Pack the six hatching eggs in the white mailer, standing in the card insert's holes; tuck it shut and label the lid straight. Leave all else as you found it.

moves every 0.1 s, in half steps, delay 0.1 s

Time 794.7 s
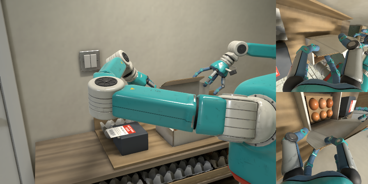C518 R576583520435575489433450555105t500447623i518500623m500565623r482500623e683553525 L510585492555574538514447584120t500561624i518500623m500427623r482500623e478554401

R500500496480532492500 L504498498480468492500
R499500494483534492500 L504500498480468492500e501482493
R499500494488534497500e501478497 L505500496486466493500
R501500493491536500500i501500501 L506500493490464494500
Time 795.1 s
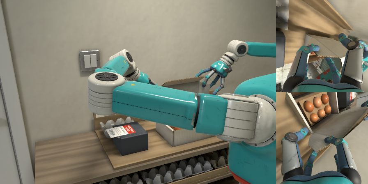C518 R576583519437577494447462576105t500447623i518500623m500565623r482500623e682551525 L510586492549577540489459591120t500561624i518500623m500427623r482500623e478550400

R502500490493538499500 L506500493492462493500
R499502489494538501500 L507502492493462494500
R498502487496538500500i500500501 L509502491496462497500i499500499
R498502486497540499500 L509502491499462498500
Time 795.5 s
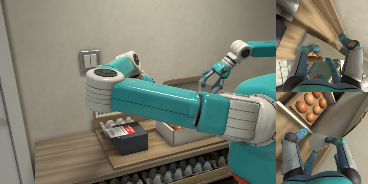C518 R576584518437577509471466589105t500447623i519500623m500565623r482500623e681547525 L511586491540577549462465586120t500561624i518500623m500427623r481500623e478547395

R498502486497540504500 L511504490498462496500
R498502486496538506500 L512502492500460496500
R498502486495538509500 L512502492503462492500
R495502485494538512500 L510502493504462489500
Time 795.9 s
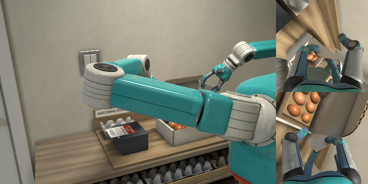C518 R576584515440575525499467594105t500447623i519500624m500565623r482500623e677545524 L513586490526576560438466571120t500561624i518500622m500427623r481500623e478542390

R493502486492536515500 L510502493504464485500
R493500486489534519500e479510501 L513502494505464482500
R491500486484530518500i498500498r499500501 L514502496503466479500
R490498485480522518500i497500497 L516500497501472475500
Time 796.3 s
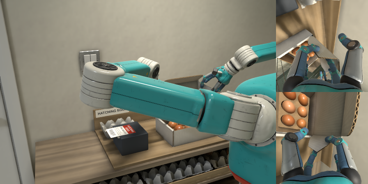C518 R575585512439570536527475593105t500447623i520500624m500565623r482500623e672546525 L516587488517571568418472550120t500561624i517500622m500427623r480500624e478541387

R490496489477504517500r498500501 L515498499498488472500
R491496491479486517500i496500496 L513496500495504471500
R493496494484474512500 L512496501498520477500
R494496496487466510500i497500499r501500500 L508494503499530483500
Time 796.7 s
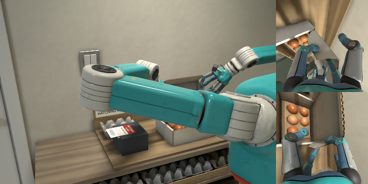C518 R573584510431568525528494596105t500447623i517500621m500565623r480500624e675551525 L519587488528568567412490547120t500561624i518500622m500427623r481500624e477542386

R495496498487464510500 L506494504499536485500i499500501
R495496498489464510500 L508494503500538487500i498500501r501500499
R496496497494466512500i503500503r505500498 L509496500503538488500i496500501
R497496495501466515500i505500503r508500497 L508496498506538488500i494500499
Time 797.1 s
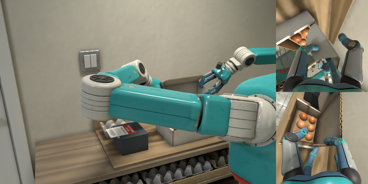C518 R571584509423564499501503600105t500447623i515500621m500565623r479500624e682555525 L520586489552564556427498569120t500561624i521500624m500427623r482500623e476549388

R500496491506466517500r510500495 L509496496511534490500i492500498
R501496488511468519500i501500501r511500495 L508496494518532491500i491500495r499500501
R503498488514470520500r510500495 L506498490523532492500i493500496
R503498488514470520500i499500499r506500498 L506498490523532493500i497500497
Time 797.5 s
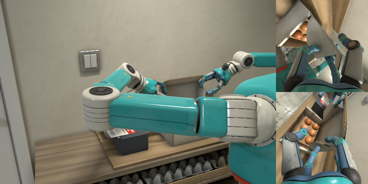C518 R571584507418554482477496597105t500447623i519500624m500565623r486500621e686560525 L522586488569555547447495585120t500561624i516500623m500427623r482500623e476557391

R501500488514470520500i499500499r500500501 L507498492523532493500i500500498
R502500486514470520500r493500504 L509498491523530493500i503500499e503528516
R505506478520472519500r488500505 L510506484526528499500i505500501
R506514471526476517500r485500505 L513512476529524504500i506500503
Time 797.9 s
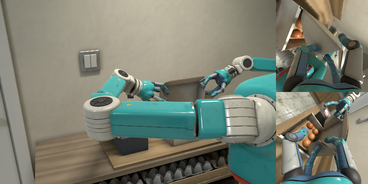C518 R571583505416543468457481589105t500447623i518500623m500565623r486500622e688569524 L524586486582544538467481593120t500561624i517500621m500427623r481500624e476565394

R509522467530480512500r484500505 L517520470529520510500
R511526466533482509500r488500503 L519528469530518517500i503500503
R511530468533482504500r497500501 L515528471527516520500i499500503
R510530471535482503500r504500499e498494501 L514528473526516523500t500503500i496500502
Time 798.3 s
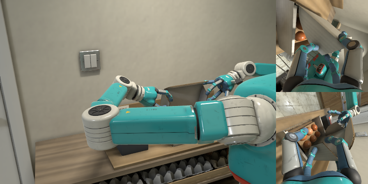C518 R573589498417544466447458574105t500447623i518500623m500565623r471500627e689574524 L527591480583544534485458590121t500561623i521500624m500427623r481500624e476569390

R509530476534482502500 L511530477526518523500t500507499i495500501
R508528479533482500500 L508530480525518524500t500504499i494500498
R508530480533482500500m500496501r503500499 L507530481525518524500t500500499i496500497
R508532483532480502500m500494502 L505530482524520522500t500496500i502500498
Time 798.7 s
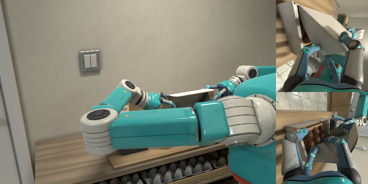C518 R575595494421551467440443556107t500447623i518500623m500567622r473500626e689573524 L528597476579551533503443582126t500566623i517500625m500427623r481500624e475571387

R507532486530480503500m500491502 L504530485524520517500t500496501i507500499r502500499
R506530488527482505500m500488503 L503530488522518514500t500496502i508500499
R505522491520486504500 L501522493519512511500t500498502i508500499r501500499
R504514494512490503500 L502512495512508507500t500500502i506500500
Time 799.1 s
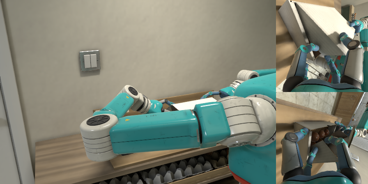C518 R577603491423556469436430530103t500447623i518500623m500563623r474500625e689574524 L529605472576557531524430567123t500563623i521500622m500427623r482500623e476574385

R503508496 L501504497t500503501i501500502
Lt500502500i494500502
L502498499500500500500t500498499i492500501
Lt500496499i492500501r500500501
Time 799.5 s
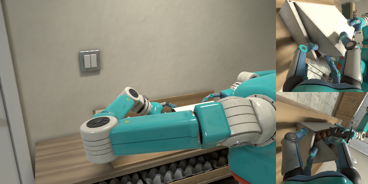C518 R578605491424556469436428526102t500447623i518500623m500562624r474500625e689575523 L529606472576557532528428564125t500565624i522500624m500427623r481500623e476575384

Li491500500r501500501
Li490500498
Li491500496
Li497500497r501500499
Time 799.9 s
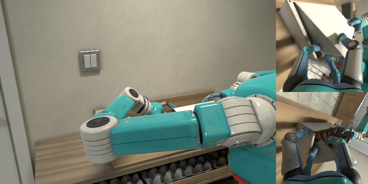C518 R578605491424557469436428526102t500447623i518500623m500562624r474500625e689575523 L529607472576557532528428564121t500561624i515500624m500427623r481500624e476575384

R502498499 Li505500499r501500498
R514494507 Li508500500
R529484515502500499500 Li508500500r501500498
R537460513506502499500 Li510500501
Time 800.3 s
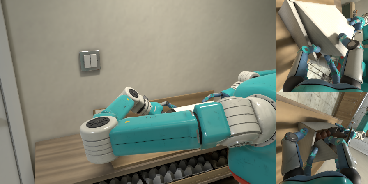C518 R580604492424557469436428526100t500447623i518500623m500560624r475500625e690575523 L529607472576557532528428564121t500562624i516500622m500427623r482500622e476575384

R535432503513502498500m500510497 Lt500504499i511500502
R516410488517504499500m500509498 Lt500507499i510500504r499500501
R493398477518504500500m500507498 Lt500510498i502500503r499500503
R469398468515504499500e449430513 Lt500508498i493500501r500500502
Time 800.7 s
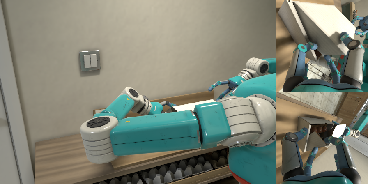C518 R585589492424560476436426520104t500447623i518500623m500564623r475500625e696565523 L529606472576557532528428564126t500567623i526500624m500427623r482500622e476575384

R453408461513502498500 Lt500503499i492500501r500500501
R435426456511502499500 Lt500496501i490500500r501500499
R421444451512504501500 Lt500489503i488500498r502500499
R413466448513504500500 Lt500483503i486500494r503500497
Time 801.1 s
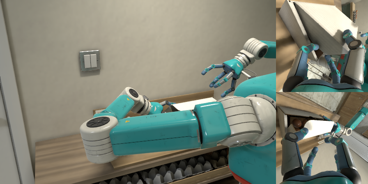C518 R575572485424563483435425515105t500447623i518500623m500565623r475500625e680551525 L529606472576557532527428564126t500572621i521500626m500427623r480500624e476574384

R410488445517504499500 Lt500479503i491500495r505500497
R428516455515504499500 Lt500480502i500500497r505500497
R447538468512502501500e430504482 Lt500486502i508500500
R473546484
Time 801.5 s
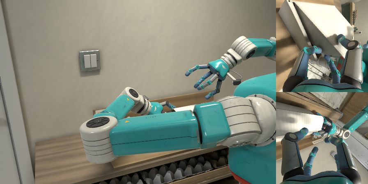C518 R555572473424565493435424507105t500447623i518500623m500565623r475500625e654545522 L529606472576557532528428564116t500556624i511500621m500427623r483500622e476574384

R493544494502500499500
R501536497
R503528496
R501514497
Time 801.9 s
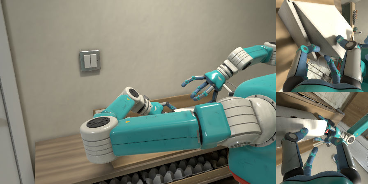C518 R553581472424565495435424506105t500447623i518500623m500565623r475500625e649550521 L529606472576557532528428564113t500554625i517500621m500427623r483500622e476575384

hold
hold
L484494494
R502498499 L468488493
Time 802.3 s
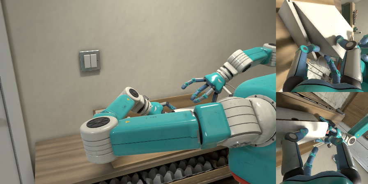C518 R553582472424565494435424506105t500447623i518500623m500565623r475500625e649551521 L529606471576557532528428564113t500554625i517500621m500427623r483500622e476575384

L456474505503504501500
L454460524506508504500t500521495i500500502r497500503
L470450549512516506500t500519497r496500503
Rt500501499 L492446572515520508500t500510498r497500502
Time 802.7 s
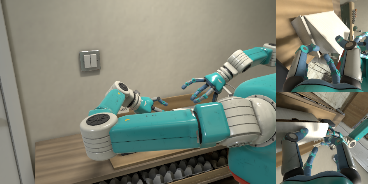C518 R553582472424565494435424506105t500447623i518500623m500565623r475500625e649551521 L519600475576558530532427560119t500560624i518500623m500427623r483500622e476573385

L511450583518522509500t500497500
Rt500499499 L527456585520526510500
Rt500497500 L545466581520526510500
Rt500494501 L558478576519524511500
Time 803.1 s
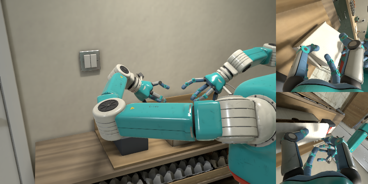C518 R553582472424565495435424506104t500448622i518500623m500565623r475500625e649551521 L522590493577559524547422542121t500562623i518500623m500427623r482500623e480572407

Rt500493501 L570492569519522511500
Rt500494501 L576506561518518509500
Rt500497501 L580518553514516507500
Rt500501501 L581526546512516506500
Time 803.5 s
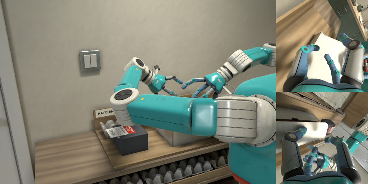C518 R553582472424565495435424506109t500442624i518500623m500565623r475500625e649551521 L535590507576562519557422525121t500562623i518500623m500427623r482500623e490570426

Rt500505500 L574534536509512505500
Rt500508499 L563538525509508505500
Rt500510497 L538540511e517516512
Rt500507496 L515538499e503516496
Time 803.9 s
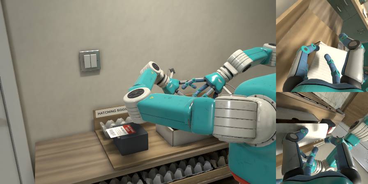C518 R553582472424565495435424506103t500448624i518500623m500565623r475500625e649551521 L552599516575564516562423513121t500562623i518500623m500427623r482500623e500573436

Rt500502497 L506522488500500500500
Rt500496500 L506510484
Rt500494502
Rt500493503 L502498495
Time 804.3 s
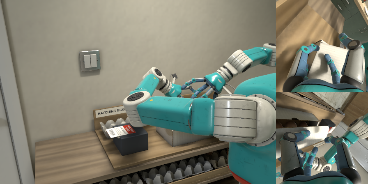C518 R553582472424565494435424506100t500452621i518500623m500565623r475500625e649551521 L554604514575564516562423513121t500562623i518500623m500427623r482500623e500576435

Rt500495503
Rt500496502
Rt500494501
Rt500493500
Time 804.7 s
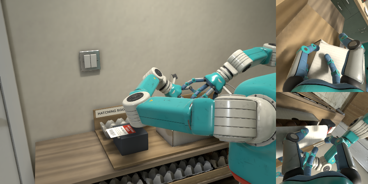C518 R553582472424565494435424506104t500447624i518500623m500565623r475500625e649551521 L554604514575564516562423513121t500562623i518500623m500427623r482500623e499576435

Rt500494499
Rt500496498
Rt500500496
R500500500t500503496
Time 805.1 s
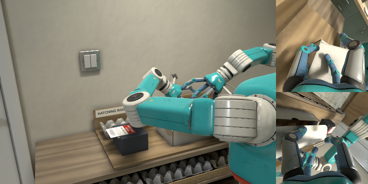C518 R553582472424565494435424506109t500442623i518500623m500565623r475500625e649551521 L554604514575564516562423513121t500562623i518500623m500427623r482500623e499576435

R498510505t500507497
R494522512t500508499
R492528517t500507503
R492530520t500508505
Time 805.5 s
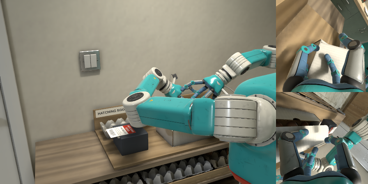C518 R552586474424565494435424506102t500450620i518500623m500565623r475500625e649553522 L554604514575564516562423513121t500562623i518500623m500427623r482500623e499576435

R491528522t500511504
R489528528t500506504
R487528533t500495502
R489526528t500483500r497500501
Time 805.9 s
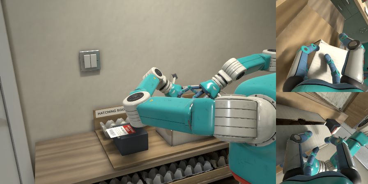C518 R550592479424565494435425507093t500458626i518500623m500565623r478500624e650558522 L554604514575564517562423512122t500562623i518500623m500427623r482500623e499576435

R495526513500502500500t500473495r500500499 Lm500501501
R503526501496506500500t500479494r501500500 Lm500502501
R506520495489514496500t500487492
R508516494483520492500t500502495i496500499
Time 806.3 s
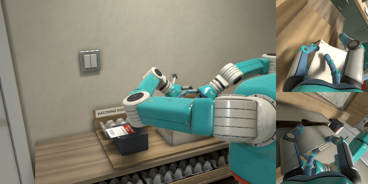C518 R549597480424565495435425511118t500433621i522500624m500565623r477500624e651562522 L554604514575564517562423512121t500562623i518500623m500427623r482500623e499576435

R509516496479524492500t500513497i492500498 Lm500503500
R509518496479524492500t500522500i489500496e497516499 Lm500502500
R509518496480522494500 Lm500501499
R509520496484518494500t500502505i498500499
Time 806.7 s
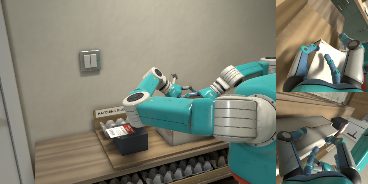C518 R551601480427568497435431532102t500449618i516500622m500565623r479500624e650566522 L554604514575564516562423513120t500562623i518500623m500428623r482500623e499576435

R507528492490510498500t500499505i504500501 Lm500499500
R505534491t500496505i505500502 L501492497
R504534494t500494503 L493480499m500503503
R503528496499500498500t500495501 L483462497m500505503
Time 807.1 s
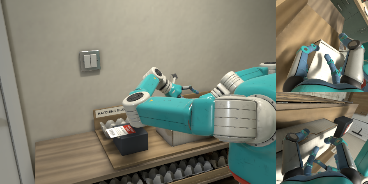C518 R552607479427569498437434540102t500449624i517500623m500565623r479500624e650572521 L554603514576564516562423513122t500562623i518500623m500427623r482500623e499576435

R503516496t500498499 L468446489m500503502
Rt500501498 L457436480m500499500
L456432477m500497499
L458438478
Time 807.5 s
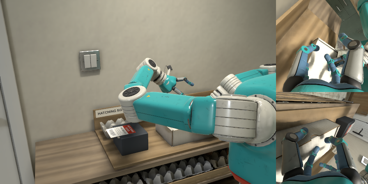C518 R552609480427569499437434540105t500446623i518500623m500565623r481500623e650574521 L546591511575564517562423513120t500562623i518500623m500429625r482500623e496571433

L469454481m500499499
L481470487
L492484493
hold
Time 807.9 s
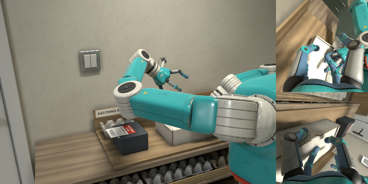C518 R552609480427569499437434540105t500447623i518500623m500565623r481500623e650574521 L540583508575564516562423513121t500562623i518500623m500428624r482500623e493566430

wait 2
Lt500500501i505500502r495500502
Lt500503501i520500505r475500505
Lt500507501i552500500r452500502
Lt500507501i567500488r438500490
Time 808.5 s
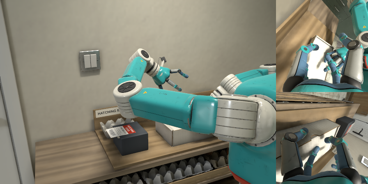C518 R552609480427569499437434540105t500447623i518500623m500565623r482500623e650574521 L540583508575564516562423513122t500562623i523500626m500428623r475500626e493566429

Lt500508500i557500482r449500485
Lt500505499
Li514500490r486500491
Li507500494r494500495
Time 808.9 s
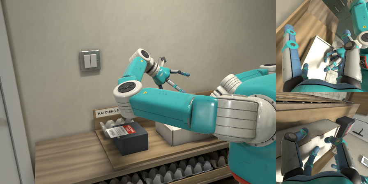C518 R552609480427569499437434540105t500447623i518500623m500565623r482500623e650574521 L540583508575564516562423513126t500572624i590500614m500428623r414500617e493566429

Rt500503500i503500500m500499500r494500501 Lt500499500m500501500r493500494
R503502492t500512500i515500500m500490500r486500500 L490498494t500490500i502500498m500509500
R503492492t500514500m500487500 L476500483501498497500t500488500m500511500
R503474496t500513500m500488500 L456502468502496495500t500489499m500510499
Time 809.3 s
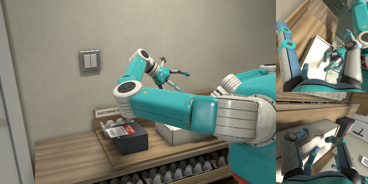C518 R552609479427569498436434540099t500450623i521500623m500562623r480500622e650574521 L539583507575564516562423513126t500570624i595500609m500430624r408500612e492566429

R500458500t500497500m500488500 L437506455504496494500t500492499m500510499
R498450501501500497500m500487500 L424506447504496494500t500494500m500510499
R503450501500500491500m500488500 L415506443505494491500t500495500m500511500
R505458506499500485500m500488500 L413508442505492491500t500495500m500512500
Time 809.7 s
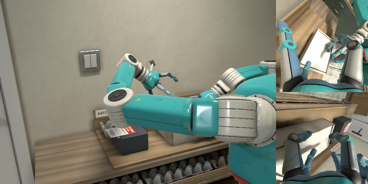C518 R552602479428570498435435540079t500455623i532500623m500547623r468500623e649568522 L527584499578560520558420513099t500557623i594500611m500444623r405500610e485569418

R506474508501500479500t500502500i498500500m500499500r501500500 L413508442504492489500t500494500m500512500
R510486511502500477500t500509500i490500498m500493499r510500498 L413504444504494489500t500493500m500512500
R513490514501500475500t500504500i501500500m500496500r499500500 L412504445506492488500t500492500m500512500
R515490517501500475500t500510500i502500500m500495500 L411506447506490488500t500492500m500512500e486504447
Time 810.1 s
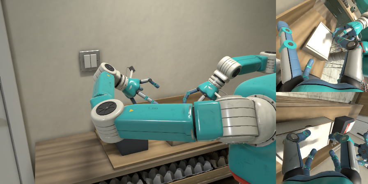C518 R553596481439579498427445540070t500455623i530500623m500539623r470500623e646559521 L507586486580553527551415514079t500550623i594500611m500458623r405500610e479572403

R516492519501500475500t500505500i505500501m500497500r495500501 L411508447505490487500t500492500m500512500e489500454
R517496521501500475500t500505500 L411508447507490486500t500489500m500512500e494508463
R519498522503500474500i499500500r501500500 L411512447508488483500t500488500m500512500e496514469
R522498523502500472500t500507499i491500498m500491498r509500498 L411518447508486480500t500488500m500512500
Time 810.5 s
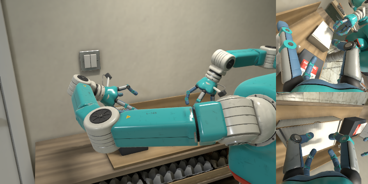C518 R557595486455589499418459540057t500463623i532500623m500534623r468500623e645553520 L487588475583543536541410513055t500540623i594500611m500471623r405500610e477573392

R523500525501500475500t500504500i501500500m500499500r499500500 L414526450509484478500t500488500m500506500
R524502526501500475500t500506499i495500499m500493499r505500499 L424542452510480475500t500488500m500505500
R524502526501500475500t500499500i505500501m500503501r495500501 L438562454512480474500t500489500m500503500
R522502523501500475500t500499500m500503501 L457574461513482476500t500498499m500508498r499500499
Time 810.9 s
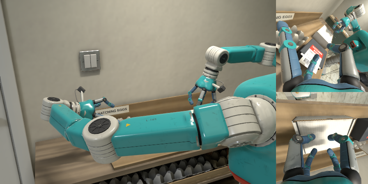C518 R563596492474597500411476539048t500468623i529500622m500530622r471500622e643550519 L469594464583526549524404511030t500524623i594500610m500481623r405500610e477579388

R521502521501500475500 L476576469510484480500t500497500m500501500
R520502519501500479500e490486494 L492562477506488484500t500497499m500505498
R518500516501502484500 L499544485504492489500t500491497i499500500m500510495r501500501
R514498511501502488500 L503522492t500499500i502500498m500501500r498500498
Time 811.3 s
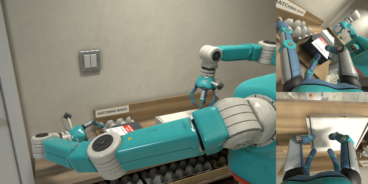C518 R567597497491600501408492539051t500468623i532500623m500532623r468500623e641547518 L462609457579509560507400505020t500519623i594500610m500485623r405500610e480589387

R509500509502500490500 L503508496t500501501i503500497m500495502
R504500505 L499500498500500500500i502500498
Li502500498
R502498499500500500500
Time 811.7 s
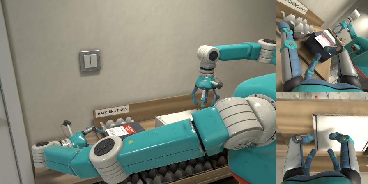C518 R569597499499600502408498539051t500468623i533500623m500532623r467500623e640546517 L462613456578507562505400504018t500517623i593500611m500485623r405500610e480591387

Li502500498
Li502500498
R501496497 Li502500498
hold
R501496497 L504496498
